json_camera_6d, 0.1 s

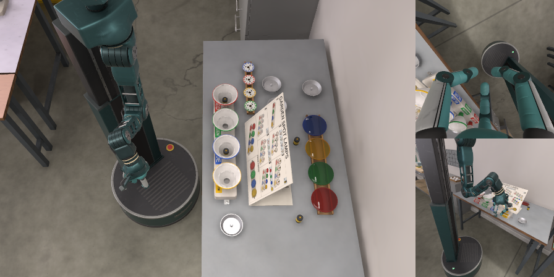R -266 163 1625, 2 48 88, -58 -71 40, 30, tips 0 -24 152, 20 12 153, -20 12 153. Base. Camera 1741, -3 -47 -88
{"arm": {"position": [-0.266, 0.163, 1.625], "rotation": [-0.813, 0.518, -0.265, -0.582, -0.707, 0.401], "gripper": 0.030, "thumb": [0.000, -0.024, 0.152], "index": [0.020, 0.012, 0.153], "middle": [-0.020, 0.012, 0.153]}, "base": [0.000, 0.000, 0.000]}

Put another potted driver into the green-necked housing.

{"arm": {"position": [-0.265, 0.164, 1.625], "rotation": [-0.813, 0.518, -0.265, -0.582, -0.708, 0.400], "gripper": 0.030, "thumb": [0.000, -0.024, 0.152], "index": [0.019, 0.011, 0.153], "middle": [-0.020, 0.011, 0.153]}, "base": [0.061, 0.000, 0.000]}
